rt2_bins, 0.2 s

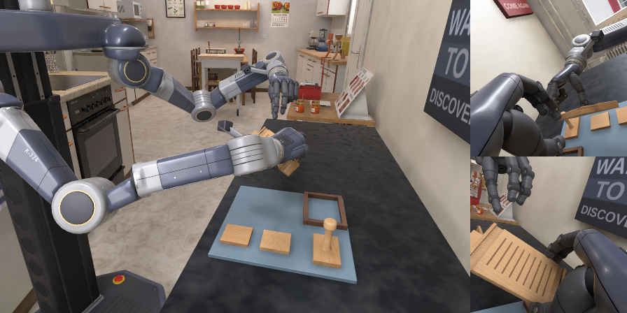R 575 205 185, -10 68 -73, 45 69 57, 62, tips 15 9 124, 24 85 125, 7 85 125, -10 43 56, -22 42 51. L 514 318 266, 20 -51 -84, -43 72 -54, 36, tips 15 -21 124, 24 -72 126, 6 -73 125, -10 -40 66, -21 -39 59. Camera 751 -496 477, -38 84 -39, 91 42 2

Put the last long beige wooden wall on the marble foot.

0 128 128 138 144 121 148 130 128 128 128 128 128 128 128 128 128 128 128 128 128 128 128 131 100 137 123 118 104 157 128 128 128 128 128 128 128 128 128 128 128 128 128 128 128
